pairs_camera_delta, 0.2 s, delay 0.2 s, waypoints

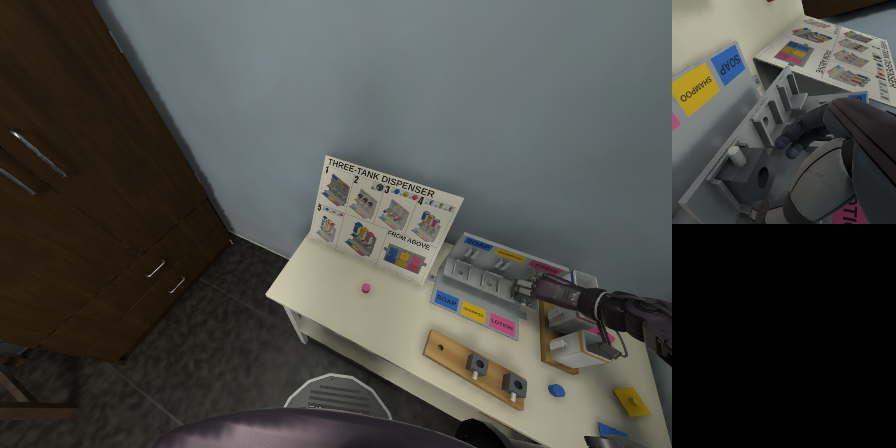R 499 172 611, 24 15 96, -89 -35 28, 47, tips 12 9 105, 20 69 106, 5 69 106, -8 34 55, -18 33 50. Base. Head 7 52. Camera 730, 0 -61 -79

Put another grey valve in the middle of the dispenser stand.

position x=-44 y=+79 z=-61 rotation rx=-7.2 ry=-4.8 rz=+2.4 thumb thumb_x=+0 thumb_y=+0 thumb_z=+0 index index_x=+0 index_y=+0 index_z=+0 middle middle_x=+0 middle_y=+0 middle_z=+0 ring ring_x=+0 ring_y=+0 ring_z=+0 little little_x=+0 little_y=+0 little_z=+0 | base forward=+0 left=+0 turn_left=+0.0
